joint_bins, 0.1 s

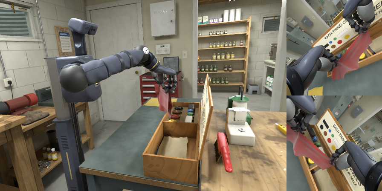R joints 98 71 -83 115 -104 62 -150, 544 -283 237, 14 2 -99, 94 30 14, 0, tips 15 34 124, 21 47 125, 6 50 125, -13 47 122, -27 49 109. L joints 94 2 -80 96 50 -93 75, 519 -124 237, 14 2 -99, -96 23 -13, 0, tips 17 -43 124, 22 -54 127, 3 -48 126, -12 -47 122, -28 -49 110. Torso joints 714. Base. Camera 431 -1129 432, -2 97 -25, 100 0 -7

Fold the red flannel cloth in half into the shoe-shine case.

128 128 128 127 129 127 126 0 128 128 128 128 128 128 128 128 128 128 128 128 128 128 128 128 127 128 127 128 127 128 0 128 128 128 128 128 128 128 128 128 128 128 128 128 128 128 128 128 128 128
